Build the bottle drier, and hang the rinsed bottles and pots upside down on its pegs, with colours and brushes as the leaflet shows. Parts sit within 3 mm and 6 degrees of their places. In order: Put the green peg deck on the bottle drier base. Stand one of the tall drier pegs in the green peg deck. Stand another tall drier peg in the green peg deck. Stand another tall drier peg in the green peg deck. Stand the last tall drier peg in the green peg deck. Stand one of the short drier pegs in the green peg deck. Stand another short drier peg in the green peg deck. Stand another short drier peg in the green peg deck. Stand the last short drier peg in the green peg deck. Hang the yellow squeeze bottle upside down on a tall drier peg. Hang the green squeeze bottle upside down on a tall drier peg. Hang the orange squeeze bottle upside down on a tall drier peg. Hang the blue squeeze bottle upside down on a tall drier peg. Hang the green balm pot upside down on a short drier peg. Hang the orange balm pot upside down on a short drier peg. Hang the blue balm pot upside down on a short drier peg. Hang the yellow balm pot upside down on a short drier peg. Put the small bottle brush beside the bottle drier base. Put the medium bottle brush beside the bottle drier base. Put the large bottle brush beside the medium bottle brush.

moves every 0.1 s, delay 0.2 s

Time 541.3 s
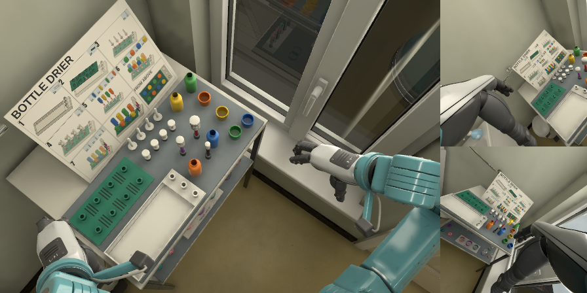C569 R550678304500600500429500571096t515488623i521606624m504606625e616683292 L447653265500600500570500429096t515512623i521394624m504394625e433633188

hold
R500498500 L501498500
R501493499e499495501 L501493499e498501505
R501486499e500488500 L502486498e498498507
R501480499e501482499 L501480498e500493506
R501476499500500500500e500478500 L501475499501500501500e504489506
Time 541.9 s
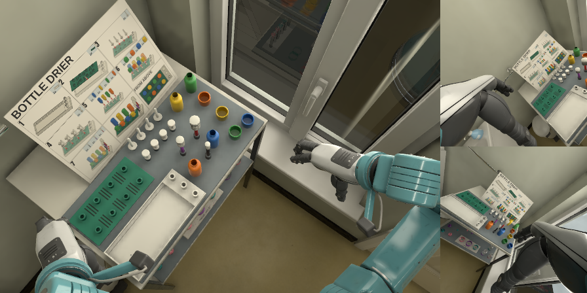C569 R550674304500600500429500571096t515488623i521606624m504606625e616680292 L447649265500600500570500429096t515512623i521394624m504394625e432633190

R501475499e500477500 L500474500e506488505
R500479500e502479498 L500479500e505488504
R500481500e503480497 L500481500e505487502
R500481500501500500500e504480496 L500482500e505486502
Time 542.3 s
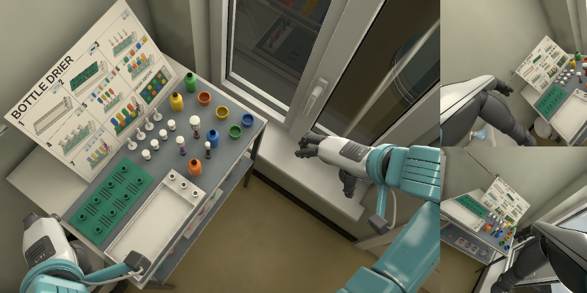C569 R551665303500600500429500571096t515488623i521606624m504606625e615673292 L448640265499600501570501429096t515512623i521394624m504394625e434629191

R500480500e504479496 L500480500e505485502
R500481500e504478496 L501481500e505485501
R500480500e504478496 L500480500e505485501
R500479500e503477496 L499479500e506484501
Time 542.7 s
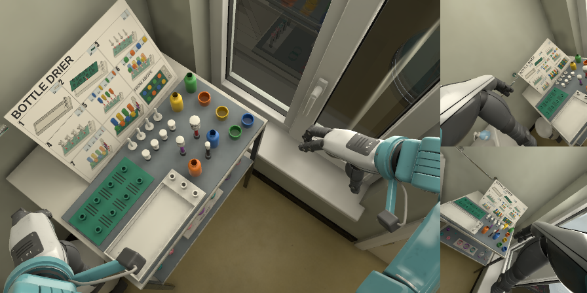C569 R551656303500600501429499571096t515488623i521606624m504606625e617661291 L448631265499600501570501429096t515512623i521394624m504394625e437622192

R499479500e503476496 L499479500e506484501
R499478500e503475496 L500479501e507484502
R499477500e504475496 L500479501e507484502
R500478501e504475495 L500479501e506484502
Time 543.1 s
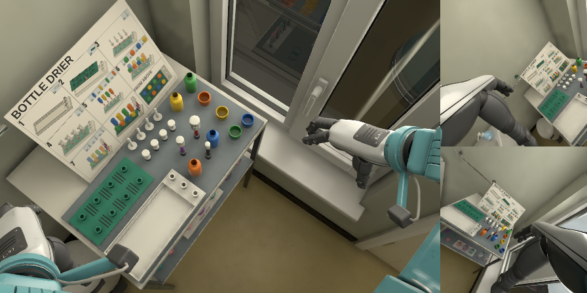C569 R551647303500600501429500571096t515488623i521606624m504606625e618651289 L448622265499600501570501429096t515512623i521394624m504394625e439615193

R500479501e505475495 L499479501e506484502
R499480501499500500500e505474495 L499480501e506485503
R499482501e505476494 L499483501499500500500e504487503
R499488501e505482495 L498488501e503492504
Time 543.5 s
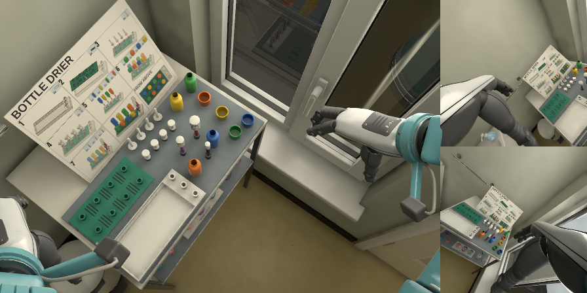C569 R551638304500600500429500571096t515488623i521606624m504606625e620640287 L447613265499600501570501429096t515512623i521394624m504394625e442608194

R499495500e503491497 Le502500505
Re500498499 L499500501500500500500
hold
hold
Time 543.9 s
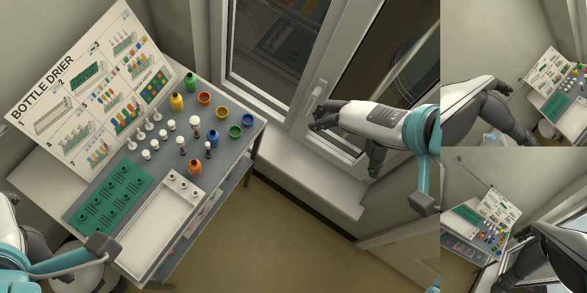C569 R550635304500600500429500571096t515488623i521606624m504606625e621635286 L447610265500600500570500429096t515512623i521394624m504394625e442607195

hold
hold
R500500501
R500501503
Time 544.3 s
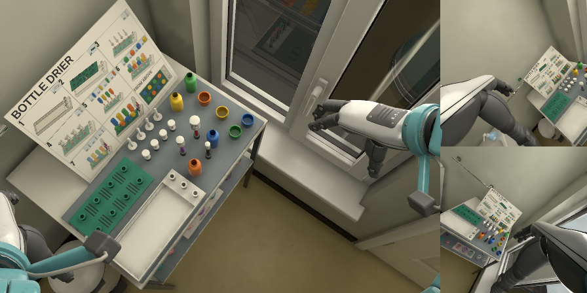C569 R550635304500600500429500571096t515488623i521606624m504606625e621635286 L447610265500600500570500429096t515512623i521394624m504394625e442607195

R502504507499502501500
R503509512498504502500
R504515518497505504500
R504521523496506505500e501525500 Le500500500
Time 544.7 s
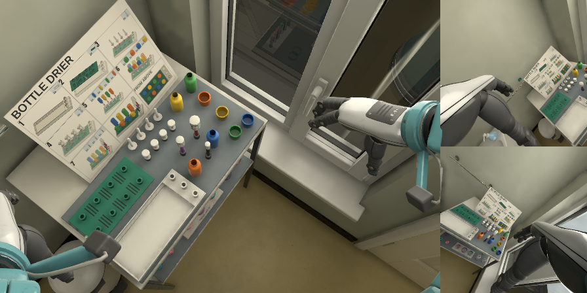C569 R551637307499600498431500573096t515488623i521606624m504606625e622638286 L447610265500600500570500429096t515512623i521394624m504394625e442607195

R504527526495507505500e498530501
R501533528494508505500e495534502
R497542529494508504500e492539502
R492549528493506504500e487543502
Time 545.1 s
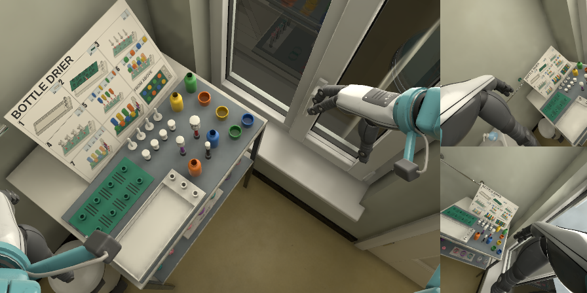C569 R552646315492599493438501578096t515488623i521606624m504606625e622646286 L447610265500600500570500429096t515512623i521394624m504394625e442607195

R485555525493505503500e481546502
R475559521493503502500e475546503
R464561514494501501500e468545503
R454561507495498500500e462544502
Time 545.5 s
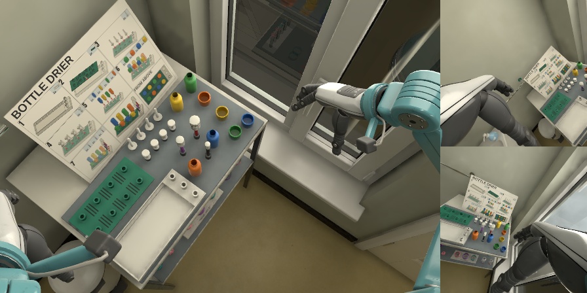C569 R547667326486597483445507583096t515488623i521606624m504606625e617663287 L447610265500600500570500429096t515512623i521394624m504394625e442607195

R444557498497495499500e456540501
R436552490499492499500e451536500
R431544482502490498500e449530499
R428537476504488498500e447524498 L500500500
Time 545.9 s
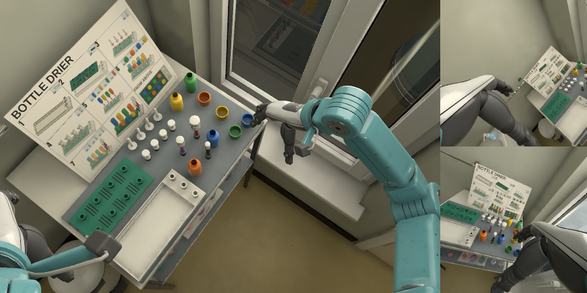C569 R527692328488596475441513579096t515488623i521606624m504606625e601681288 L447610265500600500570500429096t515512623i521394624m504394625e442607195

R427528471506487498500e447518497
R430519467508487498500
R435512465509487499500
R442506465510487499500
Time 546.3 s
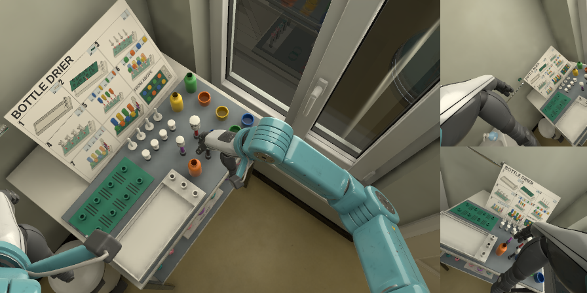C569 R494707316497598480427511567096t515488623i521606624m504606625e573692288 L447610265500600500570500429096t515512623i521394624m504394625e442607195

R450502467510488500500
R459499471509490500500
R468498476508492500500
R477497482506494501500
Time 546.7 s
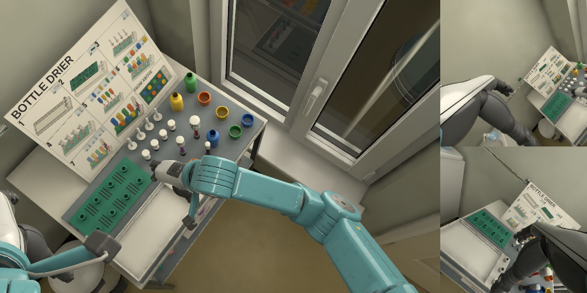C569 R474709304500600492417504556096t515488623i521606624m504606625e560693286 L447610265500600500570500429096t515512623i521394624m504394625e442607195

R486498489503496501500
R494499496
hold
R500500499500500500500
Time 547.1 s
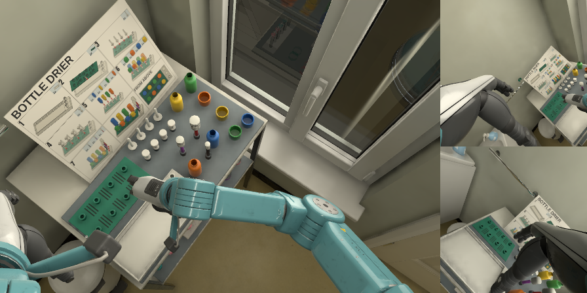C569 R465708297500600500413500549096t515488623i521606624m504606625e551693283 L447610265500600500570500429096t515512623i521394624m504394625e442607195

hold
R500500500
B501498501
B505491507
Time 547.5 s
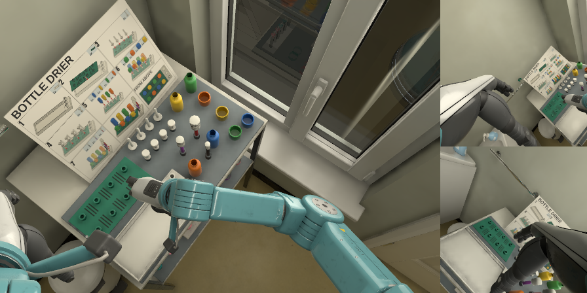C569 R465708297500600500413500549096t515488623i521606624m504606625e551693283 L447610265500600500570500429096t515512623i521394624m504394625e442607195

B512480518
B521468528
B527458536
B530452541
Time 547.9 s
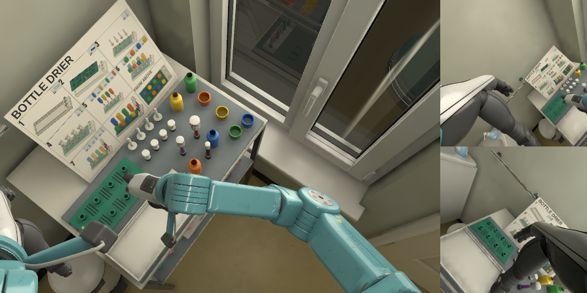C569 R462708301500600500411500546096t515488623i521606624m504606625e549693288 L445610268500600500573501432096t515512623i521394624m504394625e443607197

B531450542
B530453540
B527459535
B521468528
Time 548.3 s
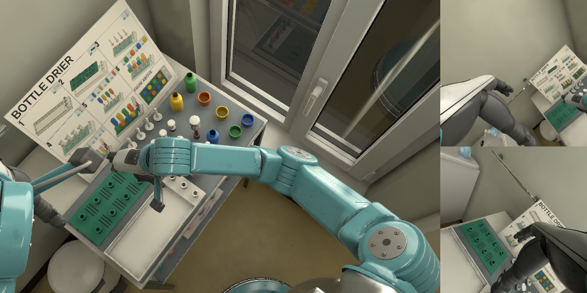C569 R453708315500600500406500535096t515488623i521606624m504606625e541693312 L440610281500600500581500441096t515512623i521394624m504394625e446607209

B513479519
hold
hold
hold
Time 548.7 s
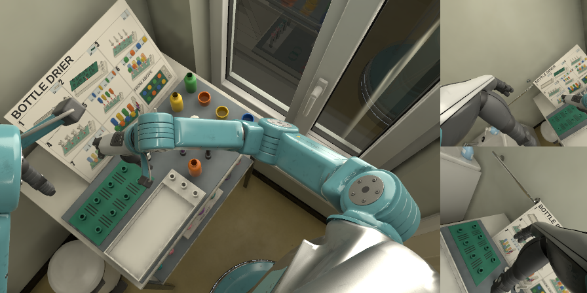C569 R446708323500600499404500528096t515488623i521606624m504606625e532693329 L435610288500600500585500447096t515512623i521394624m504394625e447607218

hold
hold
hold
hold
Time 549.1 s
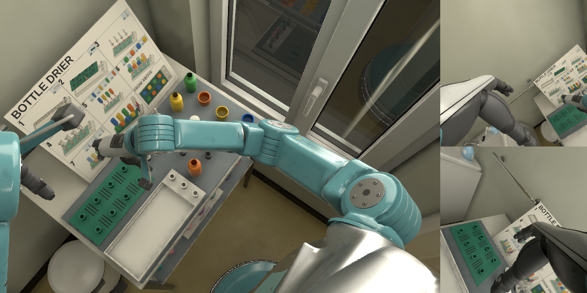C569 R446708322500600500404500528096t515488623i521606624m504606625e532693328 L435610287500600500585500447096t515512623i521394624m504394625e447607217

R500507500t500502501i500498501m500497500 L498508500500501500500t500498501i500502501m500503500e495503496
R500516500t500508501i500492501m500492500 L496519502500502500500t500492501i500508501m500508500e490505492
R500529500t500511501i500489501m500488500 L492534503500503500500t500489501i500511501m500512500e483512484
R500539501t500512500i500487500m500488500 L490545504500504500500t500488500i500513500m500512500e481513480
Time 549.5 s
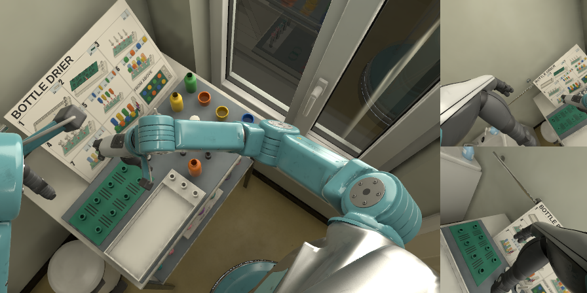C569 R446711322500600500404500528096t515491624i521602625m504603625e533694328 L435614287500600500584500446096t515509624i521398625m504397625e445608216

R501547501t500512500i500489500m500488500 L489553504500505500500t500488500i500511500m500512500e481513478
R501549500t500512500i500489500m500488500 L489554504500505499500t500488500i500511500m500512500e482519483
R501547500t500514500i500488500m500488500 L489555504500505499500t500486500i500512500m500512500
R500541500t500513500i500489500m500488500 L489555504500505500500t500487500i500511500m500512500
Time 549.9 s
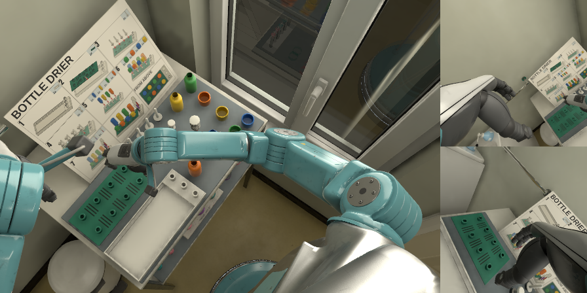C569 R446729322501600500404501528066t515506624i521587626m504587625e539700325 L430634289499600500580500441066t515494624i521413626m504413625e437615208

R500530500t500511500i500488500m500488500 L489555505500505500500t500489500i500512500m500512500
R500517500t500509500i500493500m500489500 L489554505501505500500t500491500i500507500m500511500
R500507500t500502500i500494500m500495500 L489554504501505499500t500498500i500505500m500505500
Rt500502500i500496500m500497500 L488555504500505500500t500498500i500504500m500503500
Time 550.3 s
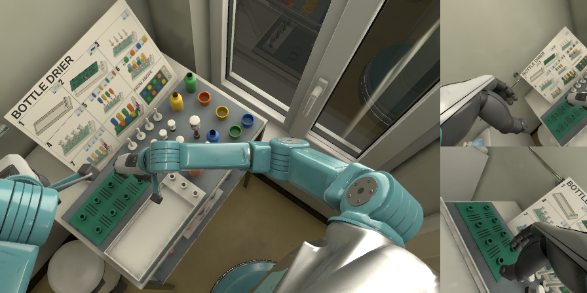C569 R446742322500600500404501528040t515519624i521574626m504574625e541702322 L426655291499600500577500436040t515481624i521426626m504426625e433625206

Rt500499500i500499500 L488555504500506500500t500501500i500501500
Rt500507499i500495499m500497499 L489555505500506500500t500493499i500505499m500503499
Rt500502500i500499500m500499500 L489554504500505500500t500498500i500501500m500501500
Rt500504499i500497499m500498499 L489554504500505500500t500496499i500504499m500502499
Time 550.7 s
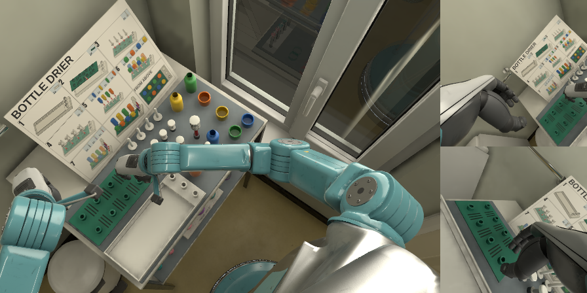C569 R446743322500600500404500528034t515521624i521570626m504570625e541703321 L421678292500600500571500430034t515479624i521430625m504430625e429639203

Rt500500501i500502500m500501500 L488554504501505500500t500501500i500499500m500499500e501527498
L488555505501505500500e503526500
L489555505501505500500e505526502
L489555505500505500500e507526504
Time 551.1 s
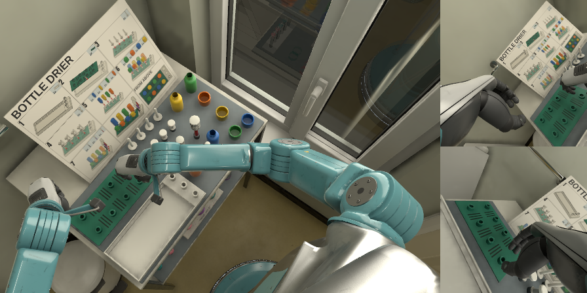C569 R446743322500600500404500528028t515525624i521568625m504569625e541703321 L417701294500600500566500424028t516475624i521432625m504431625e429652202

L489555504500505500500e508526506
L489554504501505501500e510526508
L492552503501505501500
L495548503501504500500
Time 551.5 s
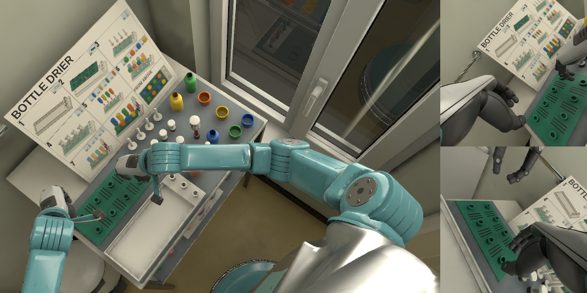C569 R446743322500600500404500528030t515525625i521569625m504569625e541703321 L412724296501600499560499420030t515476624i521431625m504431625e432663204

L497536502
L499521501500501500500
L500508500
hold
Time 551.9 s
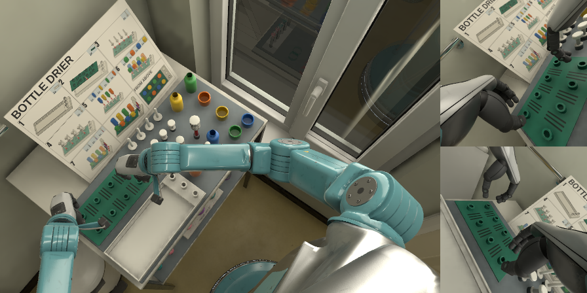C569 R446743322500600500404500528030t515525625i521569625m504569625e541703321 L410742297501600500556500417030t515476624i521431625m504431625e438673209

L500500500
hold
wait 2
R500506500 L499506500
R500513499 L499512500
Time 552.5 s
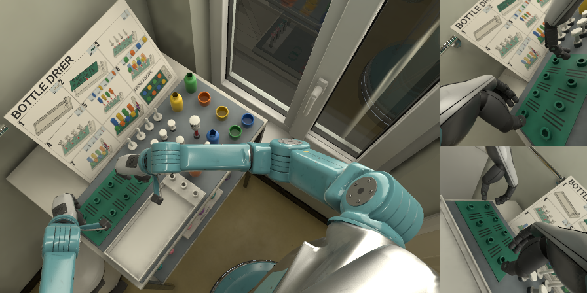C569 R446743322500600500404500528030t515525625i521569625m504569625e541703321 L410743297500600500556500417030t515476624i521431625m504431625e438673209

R500516499 L500515501
R500514500 L500514500
R500511500 L500512500
R500509499 L500508500
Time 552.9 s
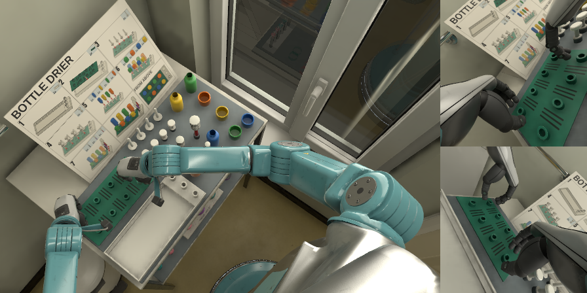C569 R446748322500600500404500528030t515525625i521569625m504569625e542704320 L410748297500600500556500417030t515476624i521431625m504431625e440675210

L501505500
L500502500
Rt500500499
hold
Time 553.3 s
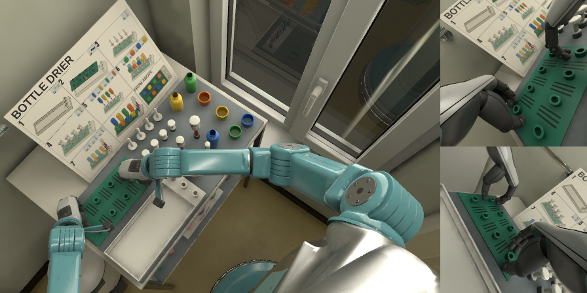C569 R446751322500600500404500528030t515525625i521569625m504569625e542704319 L410751297500600500556500417030t515476624i521431625m504431625e441677211

Lt500495500i500502500m500501500
Lt500491498i500505499m500502499
Lt501489498i500506499m500503499
Lt500504501i500498501m500499501
Li500495501
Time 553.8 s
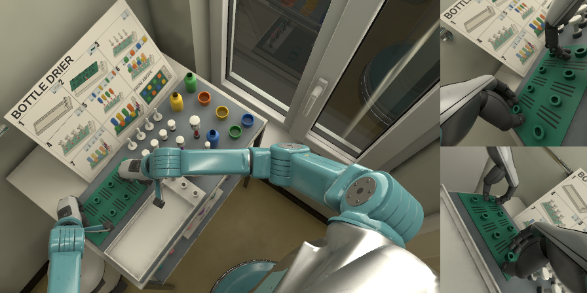C569 R446751322500600500404500528030t515525624i521569625m504569625e542704319 L410751297500600500556500417022t515470623i521434625m504432624e441677211

Rt500499500 Lt499506502i500498501m500499501
Rt500504500i500496500m500496500 Lt500496500i500504500m500505500
Lt500494500
Rm500496500 Lt500494500i500505500m500505500
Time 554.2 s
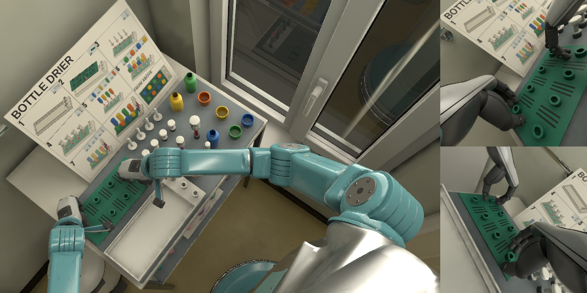C569 R446751322500600500404500528030t515524624i521569625m504569625e542704319 L410751297500600500556500417028t515474625i521432625m504431625e441677211

Rt500503500i500496500m500496500 Lt500495500i500505500m500505500
Rt500503500i500496500m500496500 Lt500495500i500505500m500505500
Ri500496500m500496500 Lt500495500i500501500m500505500
Rt500503500i500496500m500496500 Lt499500500m500505500
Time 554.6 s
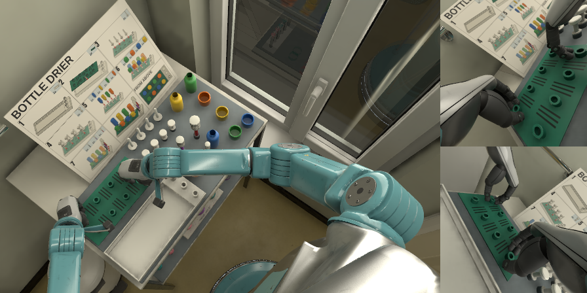C569 R446751322500600500404500528019t516530624i521563625m504563625e542704319 L410751297500600500556500417013t515467625i521439626m504439625e441677211

Rt500503500i500496500m500496500 Lt500498499i500502499m500501499
Rt500503500i500496500m500496500 Lt500494498i500506499m500501499
Rt499499500i500501500m500496500 Lt500491498m500501499
Rt499500500i500499500m500501500 Li500505499
